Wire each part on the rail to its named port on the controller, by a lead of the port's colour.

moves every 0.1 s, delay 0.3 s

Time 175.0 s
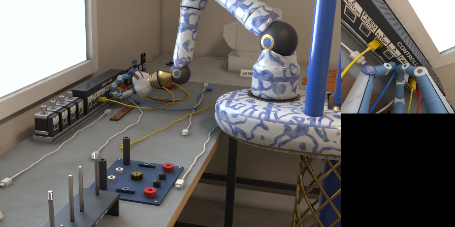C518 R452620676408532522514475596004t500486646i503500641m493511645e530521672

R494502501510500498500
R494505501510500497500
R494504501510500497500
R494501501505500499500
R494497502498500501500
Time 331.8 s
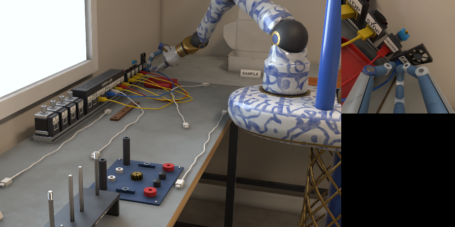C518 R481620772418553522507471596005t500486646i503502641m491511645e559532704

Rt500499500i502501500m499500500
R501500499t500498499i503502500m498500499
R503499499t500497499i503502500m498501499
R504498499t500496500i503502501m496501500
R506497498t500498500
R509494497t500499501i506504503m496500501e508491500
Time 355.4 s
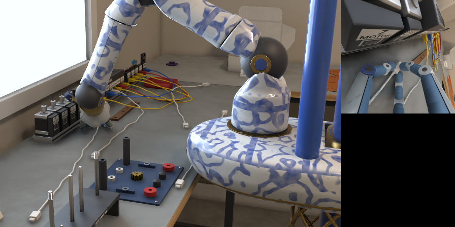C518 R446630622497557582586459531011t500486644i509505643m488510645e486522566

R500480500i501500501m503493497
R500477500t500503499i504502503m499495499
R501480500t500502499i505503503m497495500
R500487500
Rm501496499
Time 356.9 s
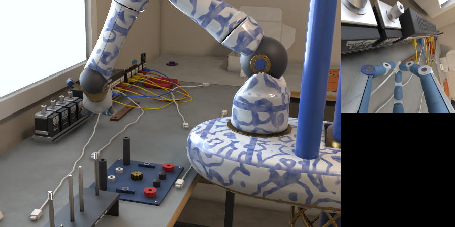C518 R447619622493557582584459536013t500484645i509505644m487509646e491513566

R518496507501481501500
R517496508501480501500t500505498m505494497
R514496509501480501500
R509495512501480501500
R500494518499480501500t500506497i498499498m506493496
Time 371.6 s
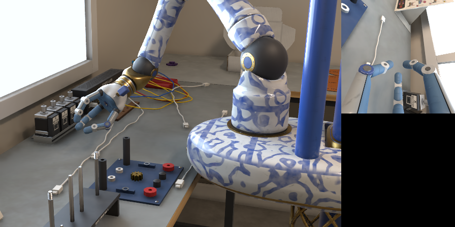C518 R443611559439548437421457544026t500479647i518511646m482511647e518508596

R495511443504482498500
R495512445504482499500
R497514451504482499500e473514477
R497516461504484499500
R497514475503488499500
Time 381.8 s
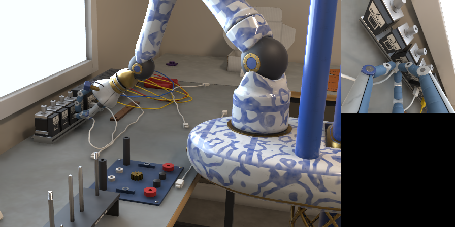C518 R434619612425562523497461592011t500484646i508504643m486508646e511504586

R496502502494500502500t500510495i495497496m512491493
R496501502499500501500t500511495i495497497m513490492
R496499501504500500500t500512495m514489492
R496498500505500499500
Rm512489493
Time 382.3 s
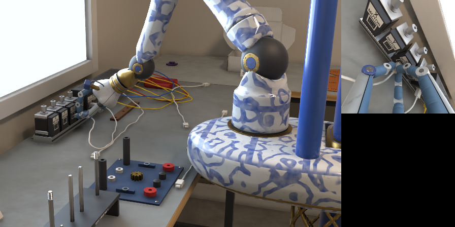C518 R434619612425562521497465594005t500486645i502501639m487509645e512505588

hold
hold
R497501501501500507500t500513493i498498499m514487491
R498502501502500513500i497498498m515487490
R500503501502500516500m514486490
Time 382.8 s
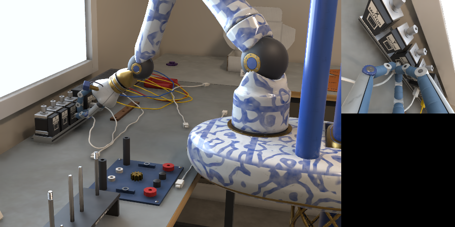C518 R434619612426563523497461592004t500486646i501500639m487509646e511505586

R500502500502500517500m514485490
R500503500502500517500
R500502501501500516500
R499503501496500512500
R498504502492500507500
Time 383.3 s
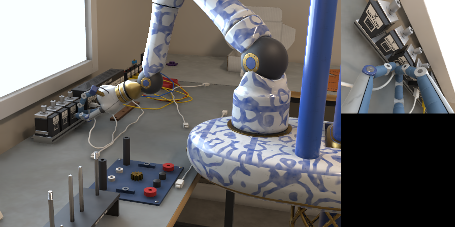C518 R434619612414544525506459591004t500486645i500500639m488510645e509511592

R497500501496500503500
R497497500502500500500
R496499499510500498500i498499499m513484490
R496503499514500497500
R496501499
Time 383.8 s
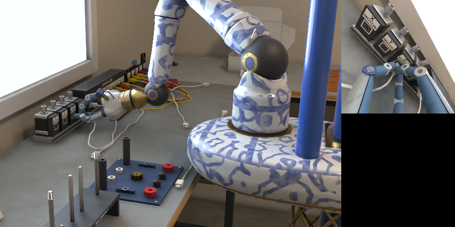C518 R434619612409533524511464593004t500486645i500500638m488510645e509519599

R496496501501500500500
R496498502493500502500
R497503502490500503500m512483490
R497502501495500502500
R496498500501500501500
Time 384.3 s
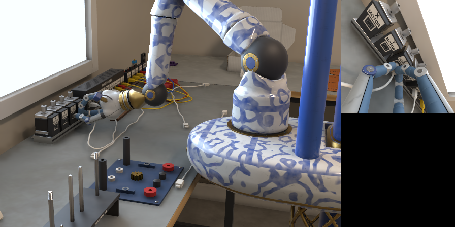C518 R434619612410533527510454588004t500486645i500500639m488509645e506518596

R496497500503500500500
hold
hold
R496502501495500502500e499504502
R496504502492500503500
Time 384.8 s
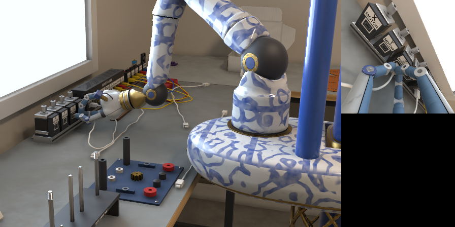C518 R434619612409533526511458590004t500486645i500500638m488509645e507519597

R495501502
R495497501501500500500t500514493i499500499m511483491
R495497500507500499500
R495501499510500498500
R495503499511500497500
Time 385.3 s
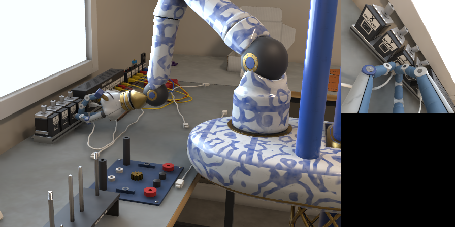C518 R434619612409533524512464593004t500485645i500499638m488508645e508519598

R495503499510500498500
R495499500505500499500
R495497501499500501500
R496497502494500502500i498499499
R496499502493500503500
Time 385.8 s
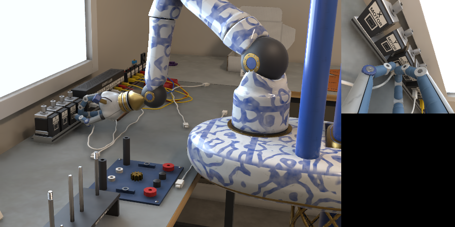C518 R433620612410533529510450586004t500486645i500500638m487508645e504519594

R496500502495499502500
hold
hold
hold
R495503501503500500500
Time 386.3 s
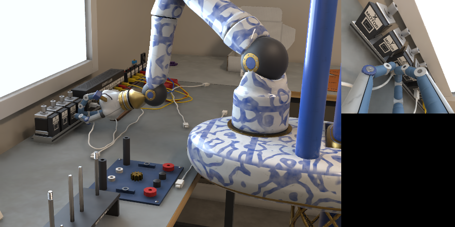C518 R433619612409533526511457590005t500485645i499499638m487508645e506519596

R494505501504500500500
R494501501503500500500
R493496501
R493498501
R493503501
R494501502i499499499m512485492
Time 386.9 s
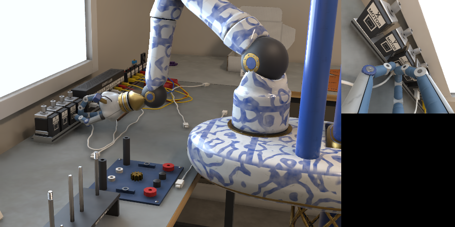C518 R433620612410533527510454588005t500485645i499499638m487508645e506519596

R494497502
hold
hold
hold
hold
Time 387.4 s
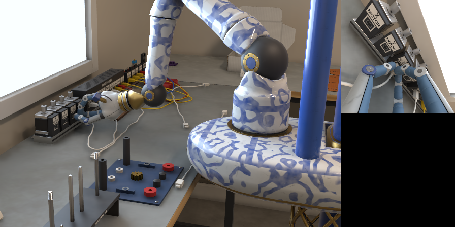C518 R433619612410533527510454588005t500486645i499499638m487508645e506519595

hold
R495503501
R494504501
R493501502
R493498502
R492500502
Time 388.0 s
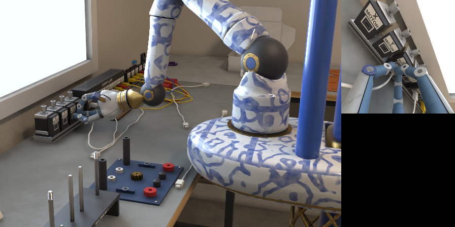C518 R432620612410533527510454588004t500486645i499500638m487508645e505519596

R493504501
R493502501t500513494m517489490
R493500501
hold
R494500502500500500500
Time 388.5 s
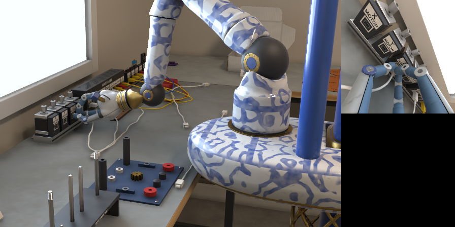C518 R432619613410533528510454588004t500486645i500500638m487509645e505519595

R495500501499500495500
R497499500497500489500
R499498500496500485500
R500498500496500485500
R500499500497500490500t500512494i497498498m515486490
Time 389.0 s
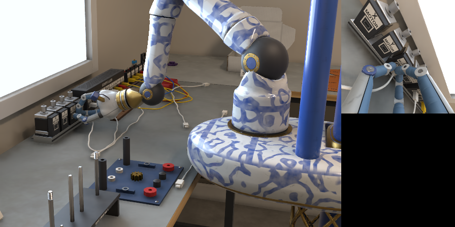C518 R432619612411536527509455589004t500487645i500500638m488510645e506517594

hold
Rt500510495i499499499m511487492
Rt500508496i500500501m509487494
Ri501501501m508488494
hold
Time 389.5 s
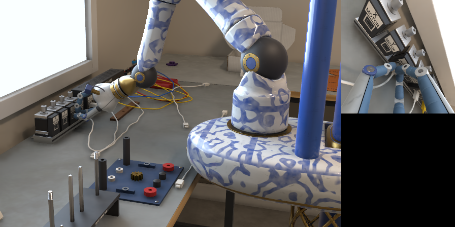C518 R432619612419553525501459591004t500487645i500501639m489511645e509509589

Rt500506497m507492495
Rt500502499i499500500m502497499
R500499500t500499500i500500499m499500500
Rt500499500i501500500m499500500
R499500500t500498500i502501500m498500500
Rt500498500i503501501m498501500
Rt500497500i503502501m497501500
Rm497501500
Rt500498500i506504502m498500500
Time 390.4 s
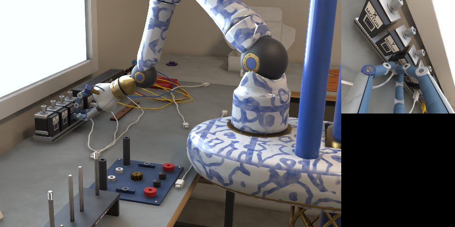C518 R432619612419554525501459591009t500484646i503502639m487512646e509509589

Rt500498500i509505504m498499500
Ri510506505m498498500
Rt500498501i509504505
Ri506503503
R501499499i506503503
R502499499i506503502
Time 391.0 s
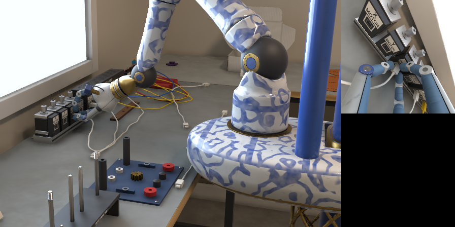C518 R432619612419554525500459591020t500480646i511507643m483512646e509509589

R503499499i507503503
R504497499i506503502
R509493498
R513490496i503502501
R515488493500497500500i499500500
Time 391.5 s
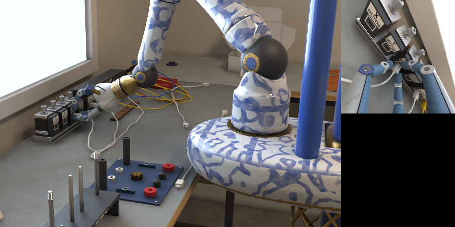C518 R433619612419553525501459591025t500479647i517510646m482511646e510508589

R515488491500493500500
R513491489500487501500i498499499
R511495486501483502500
R510498485500481502500
R510499484500480502500
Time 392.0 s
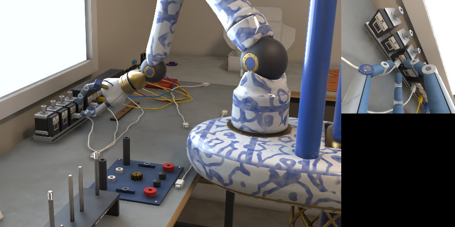C518 R440614608418553519495459591027t500479647i519511647m482511646e517503589

R510498484500479502500
R509498484500479502500
R509498484499479502500
R509499483499479502500e503505508
R509500483499479501500
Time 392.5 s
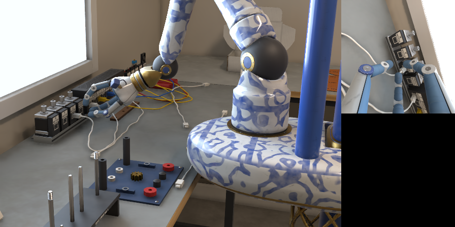C518 R444612600414551494469457585026t500479647i518511646m482511646e523503594

R508501482500479501500
R508503481500480500500
R507506480501480499500
R507508479501479498500
R507509478502480497500
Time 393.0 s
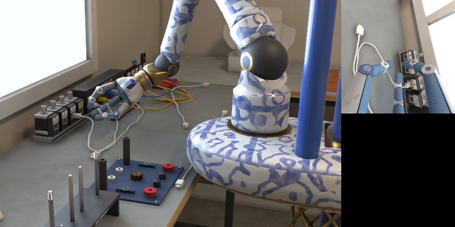C518 R449612590421548463442456568026t500479647i518511646m482511646e525506598

R507509477502480497500
R506509477502480498500
R505510480502480498500
R503511483503480498500
R501511486503480498500
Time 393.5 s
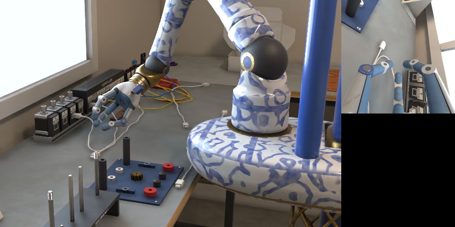C518 R453616578440552439420457542026t500479647i518511646m482511646e519509598

R499512490503482499500
R498509494502487499500
R498506497501492499500
R499502499501496500500
hold
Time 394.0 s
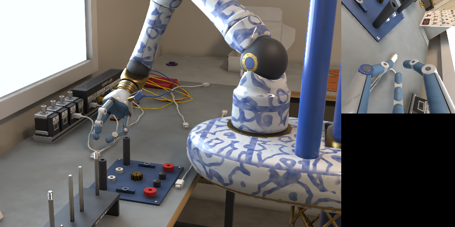C518 R455622570466556425409459510026t500479647i518511646m482511646e509515596

hold
hold
R500500500
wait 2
R499501496500501500500
R498503491500502500500
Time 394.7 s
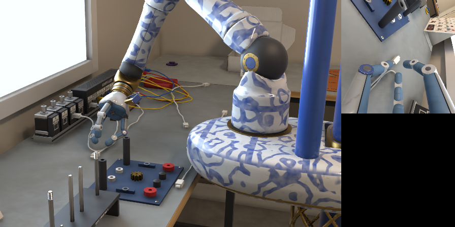C518 R455623569472558423409459502026t500479647i518511646m482511646e507517595

R497506486500503500500
R497508484500504500500
R498510488500503500500
R499510493
R499508497500501500500e499507505
R499506499
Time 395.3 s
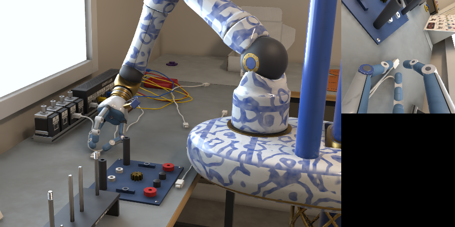C518 R453626564469557424409459506026t500479647i518511646m482511646e506517594

Rm499499501
hold
R499503500t500497501m498498501
hold
Rt500500501i498499500m501496500
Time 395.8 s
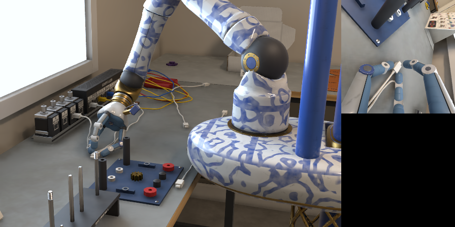C518 R453629562468557425409459507025t500481646i518511646m483512646e505519595

R499504500t500502501i496498500m503496500
R499505500t500503501
Rt500499500i498499499m502496499
R499504500t500502499i494496497m506493496
Rt500506498i490494495m510490494
R499503500t500506498i490494495m510490494
R499500500
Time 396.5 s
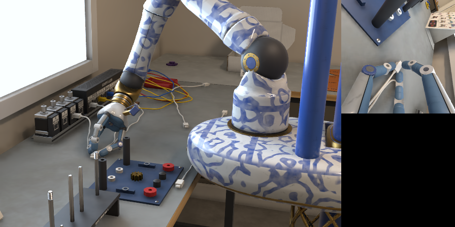C518 R453629562468557425409459508017t500485645i515509646m486512647e505520596

R499496499i497498499m508490495
R499488499
R500480500t500505498i501501501m506491496
R501477500t500503499i505503502m502493498
R500480500t500502499i506504503m501494499
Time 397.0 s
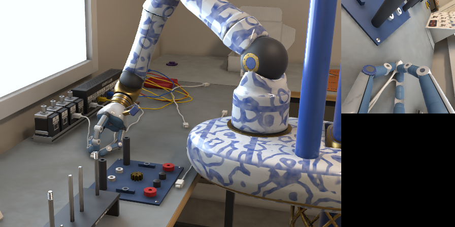C518 R453629562468558425409459507007t500486645i505503641m490511645e505519595

R500487500t500502499m500495499
Rm501495499
Ri501500501m502496499
Rm503496498
Rm504496498
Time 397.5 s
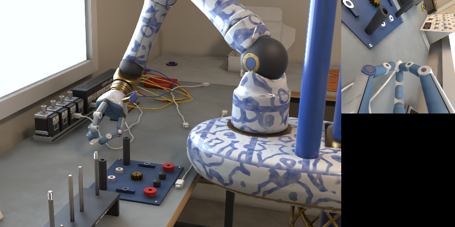C518 R453619562468558425409459507013t500484646i510506644m489510646e508512591

hold
Rt500504498i498499499m505495497
R499499502500502500500t500505498i497499498m506495497
R498498505499506500500
R498496509499511500500i498499499m505494497
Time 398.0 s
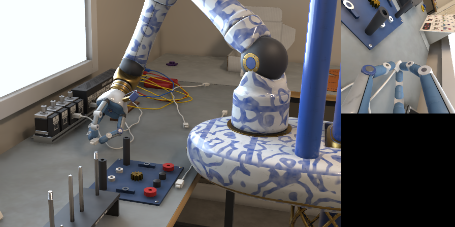C518 R453619562468558425409459507013t500484646i511506645m489510646e508512591

R497494512498515501500t500505498
R496493513498518501500
R496493514498519501500e518492507
R496493515498520501500
R496493515498520501500
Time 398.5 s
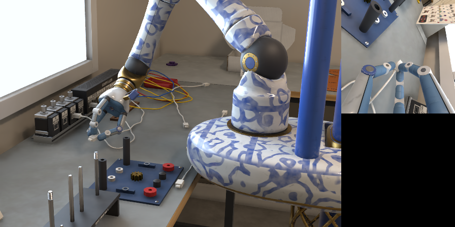C518 R452618565457556429411459521010t500485646i508505643m490511646e511510593

R495493514498520501500
R495492514498519501500
R495493516499519501500
R494495517499519501500
R492497520500520500500
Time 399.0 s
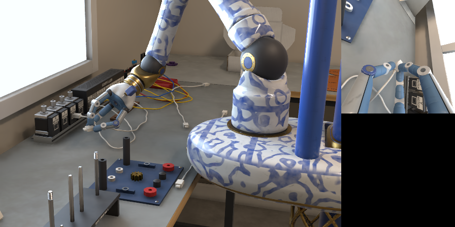C518 R448614573434553446425459552010t500485646i507504643m490511646e519506595

R491499523500520499500
R489500526500520498500t500506498m505493497
R489502527500520497500t500507498i498499499m506492496
R489503524501520497500t500508497i496498498m508491495
R489505518501520497500t500509495i495497497m509490493
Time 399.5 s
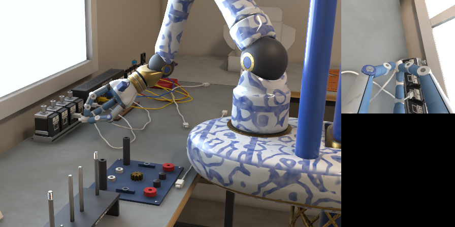C518 R445612584420552472447460575010t500485646i507504643m490511646e522503593

R489508511500520497500t500510494i495497496m511488492
R489510506500519496500t500511494i495497496m511487491
R489510503500519497500i496498498
R490509501500518497500
R493507500500514498500
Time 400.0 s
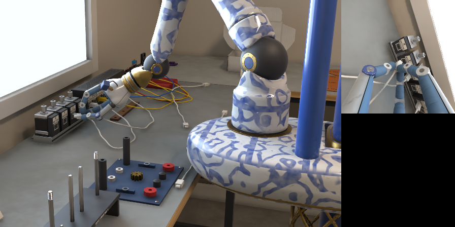C518 R439615596418557500474462589006t500485646i504503641m492511645e517502589

R495505500500509499500
Rt500509496i499500500m509488493
Rt500507497i502502502m506489495
R500500500500501500500
Ri501501501
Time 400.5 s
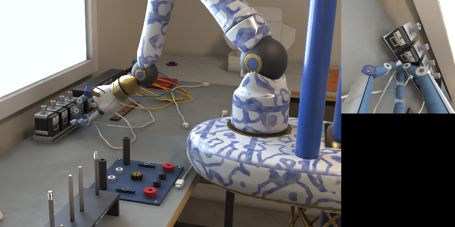C518 R435619597423560521497464593006t500486645i504502641m492511645e508504580

Ri499500499
hold
hold
R497500502499501504500
R494501503499502509500
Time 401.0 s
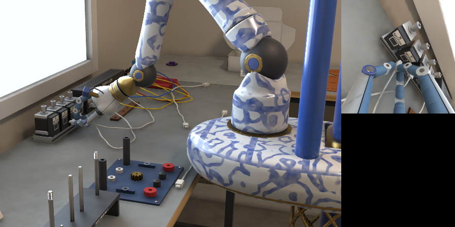C518 R435619597424560522498464593007t500485646i505503642m491511645e507504580

R493501503t500508496m505488495
R493500502500500503500
R495498501
R496498501t500507497i502501501m503490496
R498500501t500505498i503502502m501491498
